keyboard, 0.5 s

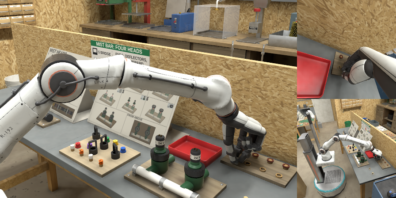R 292 540 905, 0 100 0, 87 0 49, 2, tips 21 55 177, 34 77 178, 9 79 178, -14 58 86, -30 57 78. Base. Camera 581, 0 35 94, 100 0 0

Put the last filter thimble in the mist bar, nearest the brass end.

> a22 r36 w5 x2 ring 0 1 -1
